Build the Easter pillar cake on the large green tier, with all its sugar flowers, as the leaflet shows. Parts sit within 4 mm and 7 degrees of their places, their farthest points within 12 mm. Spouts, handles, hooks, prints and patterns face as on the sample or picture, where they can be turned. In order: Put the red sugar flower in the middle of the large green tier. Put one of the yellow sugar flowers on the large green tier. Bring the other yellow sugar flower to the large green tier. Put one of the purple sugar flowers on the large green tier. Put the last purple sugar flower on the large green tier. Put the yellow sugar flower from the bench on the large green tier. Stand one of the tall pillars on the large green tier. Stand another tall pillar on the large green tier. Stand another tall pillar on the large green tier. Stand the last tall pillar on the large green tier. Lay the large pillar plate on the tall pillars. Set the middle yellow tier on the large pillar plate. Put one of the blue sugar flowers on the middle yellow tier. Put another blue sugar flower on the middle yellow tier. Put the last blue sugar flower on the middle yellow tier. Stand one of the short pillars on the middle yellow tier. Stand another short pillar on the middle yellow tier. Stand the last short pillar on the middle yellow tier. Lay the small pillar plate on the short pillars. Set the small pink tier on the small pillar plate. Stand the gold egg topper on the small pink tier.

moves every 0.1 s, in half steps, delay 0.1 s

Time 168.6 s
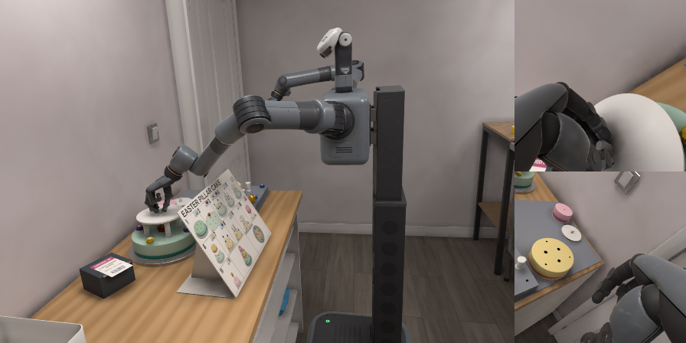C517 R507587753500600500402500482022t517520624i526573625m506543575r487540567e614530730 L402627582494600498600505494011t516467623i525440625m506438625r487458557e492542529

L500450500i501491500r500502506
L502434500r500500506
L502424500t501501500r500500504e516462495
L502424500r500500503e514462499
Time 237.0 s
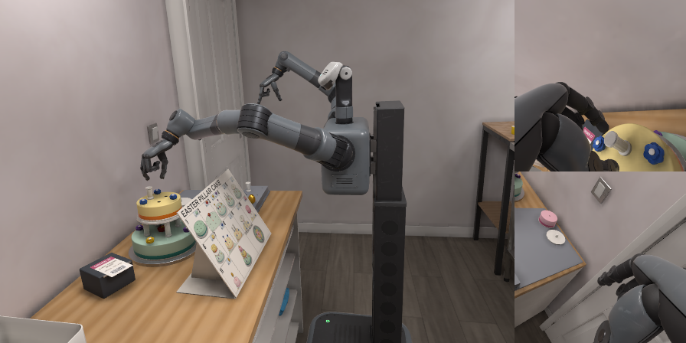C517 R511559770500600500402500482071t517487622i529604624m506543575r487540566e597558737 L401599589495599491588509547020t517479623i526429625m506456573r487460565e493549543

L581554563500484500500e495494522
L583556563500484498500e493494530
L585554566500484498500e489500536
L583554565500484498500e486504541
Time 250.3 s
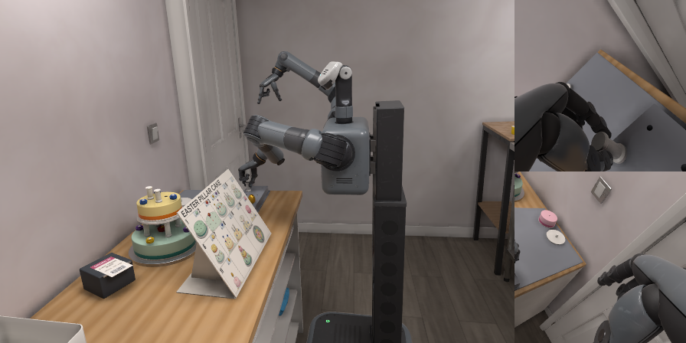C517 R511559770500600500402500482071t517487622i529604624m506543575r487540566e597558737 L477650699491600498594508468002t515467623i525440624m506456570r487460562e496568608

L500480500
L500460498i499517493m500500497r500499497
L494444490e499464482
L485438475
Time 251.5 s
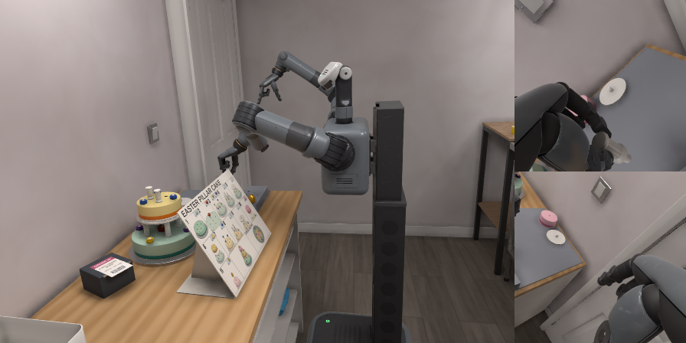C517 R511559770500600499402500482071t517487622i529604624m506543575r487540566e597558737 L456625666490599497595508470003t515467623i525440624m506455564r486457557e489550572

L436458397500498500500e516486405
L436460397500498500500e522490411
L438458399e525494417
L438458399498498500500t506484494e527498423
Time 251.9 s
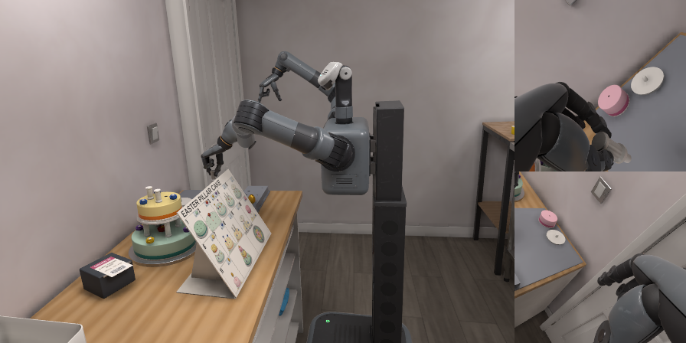C517 R511559770500600499402500482071t517487622i529604624m506543575r487540566e597558737 L442616643491600498595508471003t515467623i525440624m506455564r486457557e492547551

L436460399498496500500e527500431
L436460399e529502439
L436460397500498500500e528504445
L438458399500498500500e528504453
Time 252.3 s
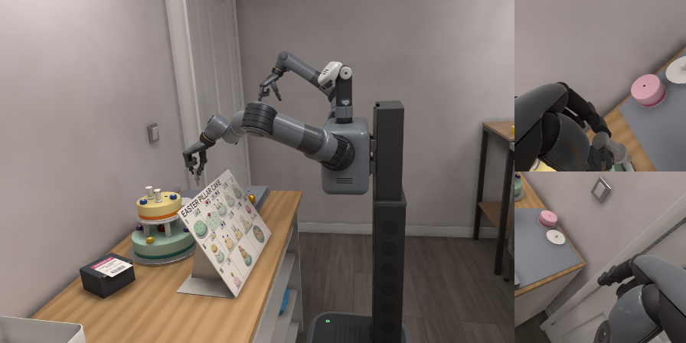C517 R511559770500600499402500482071t517487622i529604624m506543575r487540566e597558737 L429607621491600497596508473003t516467623i525440624m506455564r486457557e498547535

L438460401500496500500
L442462408
L451472424498498500500
L462484440498498500500
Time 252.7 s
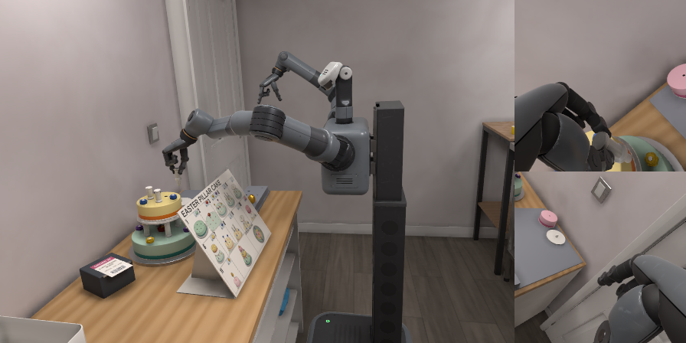C517 R511559770500600500402500482071t517487622i529604624m506543575r487540566e597558737 L415598600491600497596508475003t516467623i525440624m506455564r486457557e503549526

L470496451
L476504459
L483518471
L489526482e500504496
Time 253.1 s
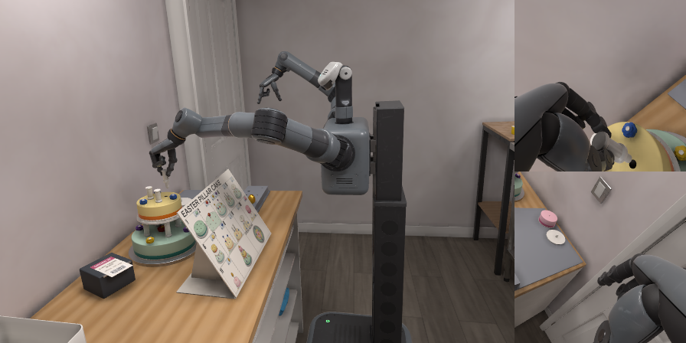C517 R511559770500600500402500482071t517487622i529604624m506543575r487540566e597558737 L408597588491600496597508475003t516467623i525440624m506455564r486457557e504550523

L494520492
hold
hold
hold
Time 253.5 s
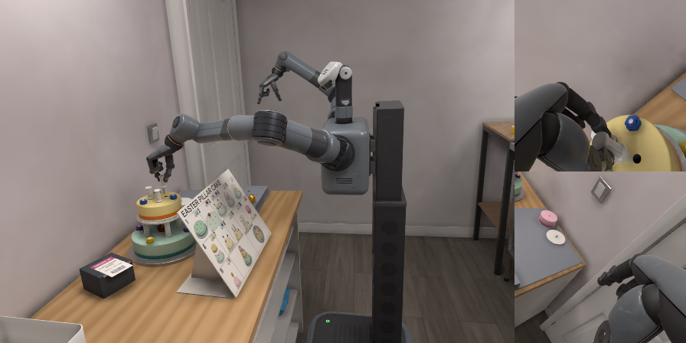C517 R511559770500600500402500482071t517487622i529604624m506543575r487540566e597558737 L406601586491600497597508475003t516467623i525440624m506455564r486457557e504551523

L502506504502500502500
L504512506504500504500
L504514504502500504500
L502510504
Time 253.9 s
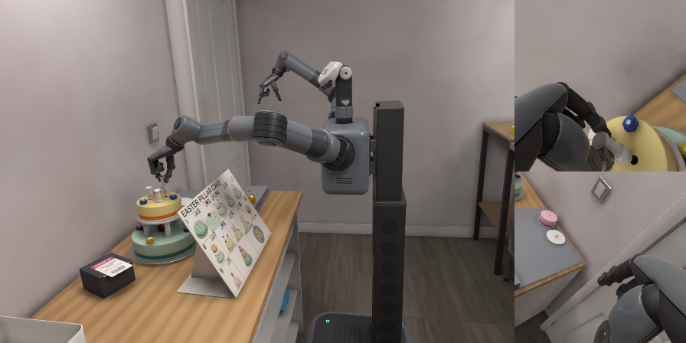C517 R511559770500600500402500482071t517487622i529604624m506543575r487540566e597558737 L407602587490599498596509476003t516467623i525440624m506455564r486457557e504552522

L500510502
L500508500
L500506500
hold
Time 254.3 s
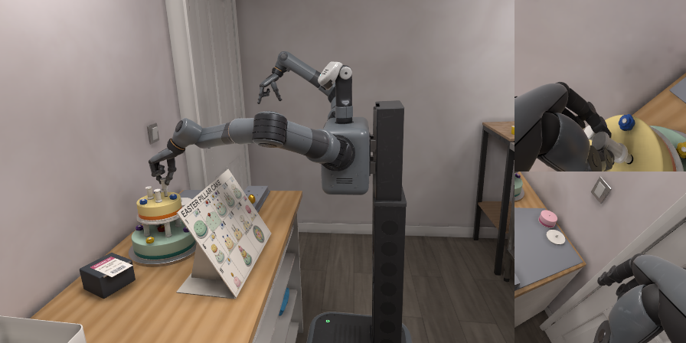C517 R511559770500600500402500482071t517487622i529604624m506543575r487540566e597558737 L407604587489599498596510475003t516467623i525440624m506455564r486457557e504552522

hold
hold
L500508500
L500516500
L500522500
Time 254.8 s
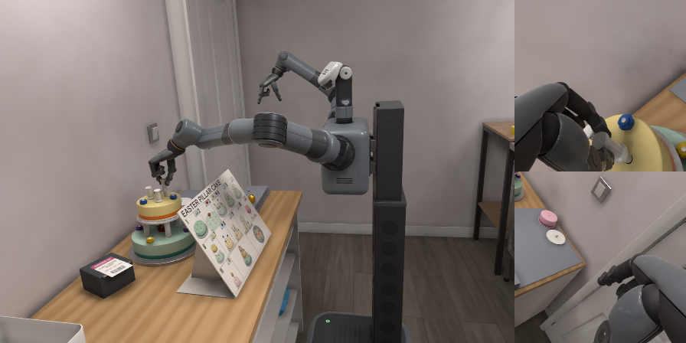C517 R511559770500600500402500482071t517487622i529604624m506543575r487540566e597558737 L407605587489599498596510475003t516467623i525440624m506455564r486457557e504553522

L500526498
L500528498
L500528498
L498528498
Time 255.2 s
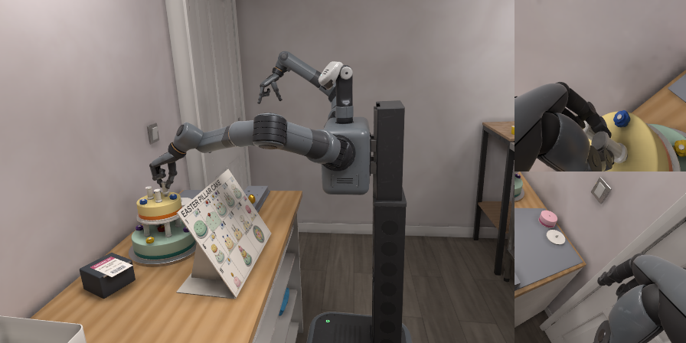C517 R512559770500600500402500482071t517487622i529604624m506543575r487540566e597558737 L407608587488599498596511475003t516467622i525440624m506455564r486457557e503554522

L498526498
L500520500
hold
hold
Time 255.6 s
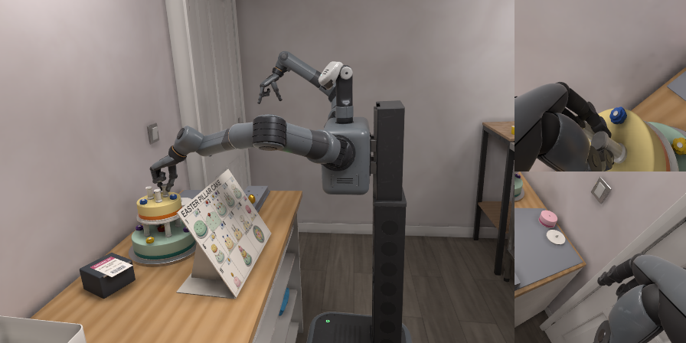C517 R512559770500600500402500482071t517487622i529604624m506543575r487540566e597558737 L407610587488599498596511476002t516467622i525440624m506455564r486457557e503555522

L500506500t504488497i499513495
L500498498t502496499i500504499
L500498500t500501500i500499500
L500498500t500501500
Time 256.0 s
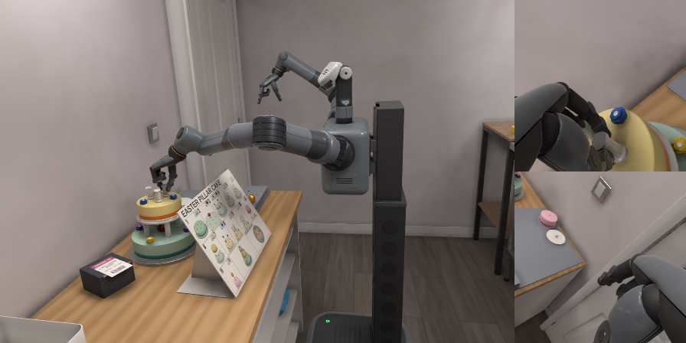C517 R511559770500600500402500482071t517487622i529604624m506543575r487540566e597558737 L407610587489599498596510475004t516468623i525440625m506455564r486457557e503554522

Lt500501500i500498500
L500496500t500502500i500498500
L500482500t500506500i500494500m500500502r500501502e504490502
L500464498t501509500i501492500m500501505r500501505e508484502
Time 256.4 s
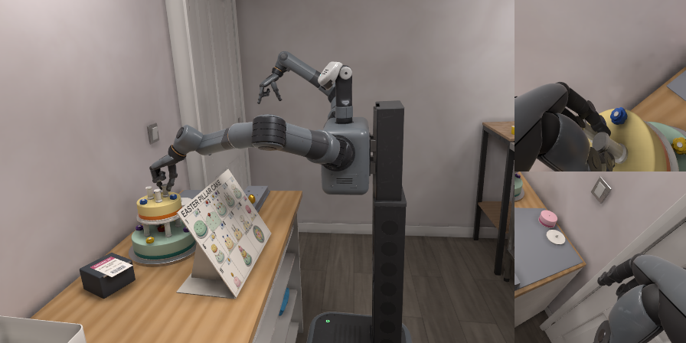C517 R511559770500600500402500482071t517487622i529604624m506543575r487540566e597558737 L407609587489599498596510475008t516470623i525437625m506455564r486457557e503554522

L504448490t501508500i501492500m500502507r500501505e514484497
L513442477i500496500m500501508r500501505
L524446449498500500500t500502501r500501505
L535452421494500500500t500500501m500500504r500501505
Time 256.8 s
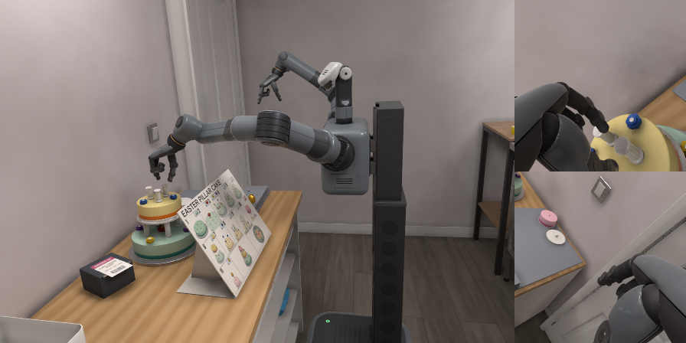C517 R511559770500600499402500482071t517487622i529604624m506543575r487540566e597558737 L409598584488599498596511475019t517479623i526429625m506457572r487459562e506551521

L542458406492500498500m500500502
L544460402494502498500
L544460404494502498500
L544462406492500498500
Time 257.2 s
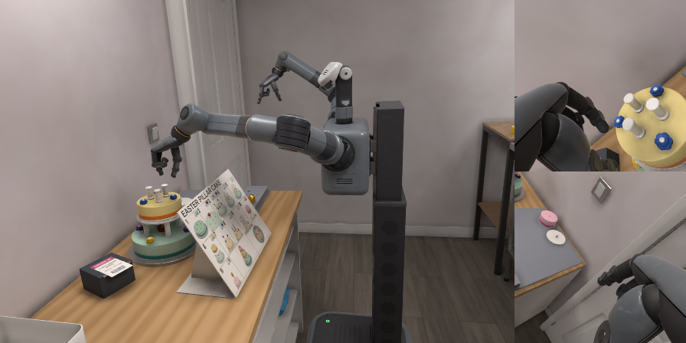C517 R511559770500600499402500482071t517487622i529604624m506543575r487540566e597558737 L418589563489599493596509474019t517479624i526429625m506457575r487460567e518553510

L537468417492500498500
L531478433494500498500
L520494453
L513506471
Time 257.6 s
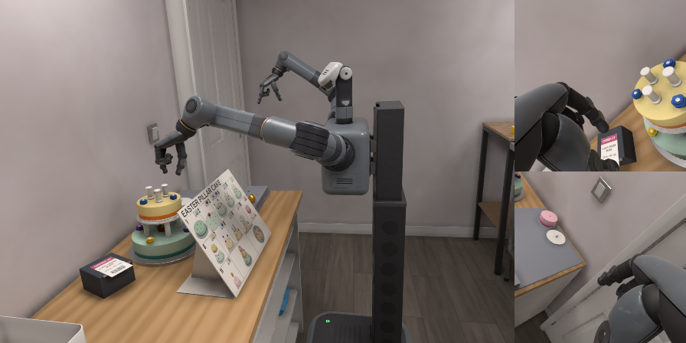C517 R511559770500600500402500482071t517487622i529604624m506543575r487540566e597558737 L425583546489599489596508474019t517478624i526429625m506457575r487460567e529558502

L507508486
hold
L500500500
hold
B499500499
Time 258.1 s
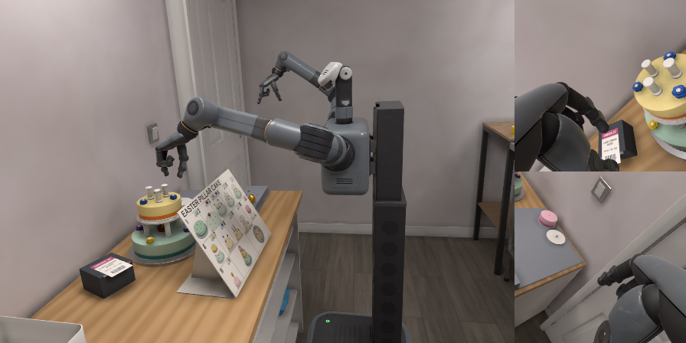C517 R511559770500600500402500482071t517487622i529604624m506543575r487540566e597558737 L427584544490599489596507474019t517478624i526429625m506457575r487460567e532559501

B494500490
B484500473
R508498500 L504498502 B474501454
R516496502 B467502441
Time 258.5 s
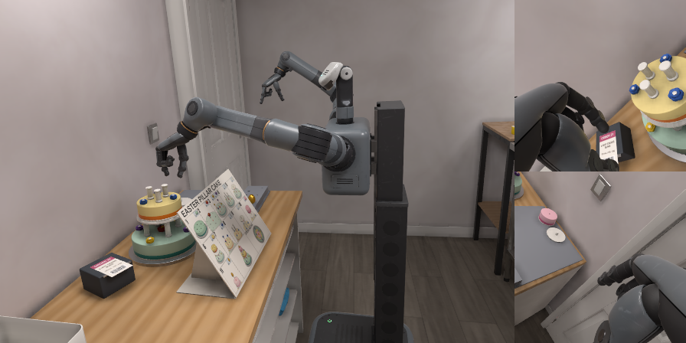C517 R517560771501600500401501485071t517487622i529604624m506543575r487540566e604558736 L426585548490599489595506471019t517478624i526429625m506457575r487460567e532559502

R516498504 L510492504 B464502438
B465502443
B472501455
L493506495 B482501471
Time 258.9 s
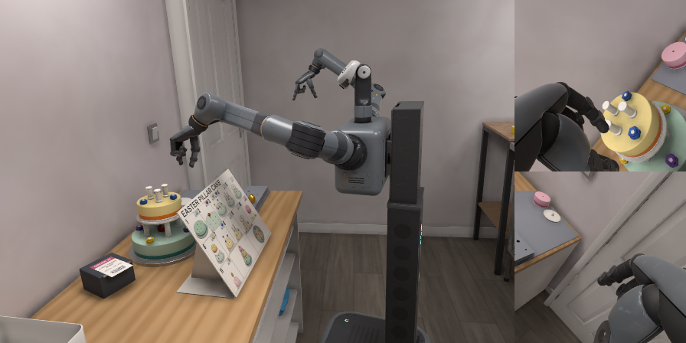C517 R564559777499600499400500503071t517487622i529604624m506543575r487540566e640558726 L433583574487599491589507454019t517478624i526429625m506457575r487460567e526559509

R487500498 B493500489
R486502501 L491506498 B501500490
B506500477
R499502502 L497502505 B509500457
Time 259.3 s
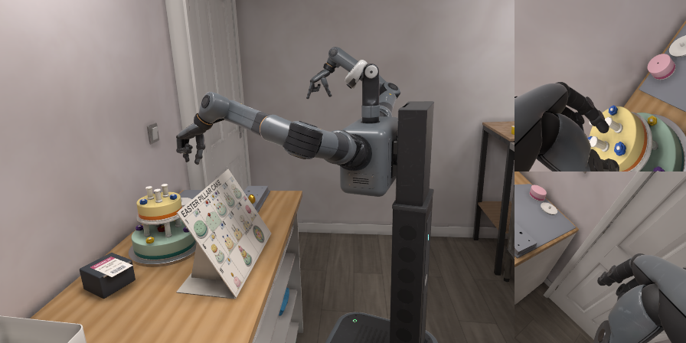C517 R577559776500600500400500509071t517487622i529604624m506543575r487540566e651558722 L435584581487599492586507449019t517478624i526429625m506457575r487460567e525559512

R507500504500500500500 B511500441
R510502505 B511500433
L504498505 B512499431
B512499434
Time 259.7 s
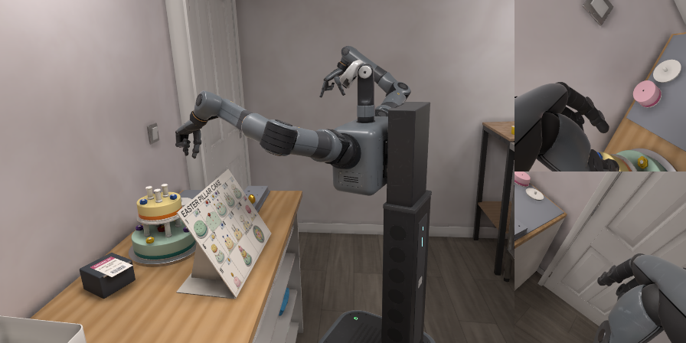C517 R601559782500600500403500525071t517487622i529604624m506543575r487540566e665558716 L430584611486599494577507436019t517478624i526429625m506457575r487460567e508559528

L497500499 B510500443
L498500496 B508500455
B506500470
R499498498 B503500487
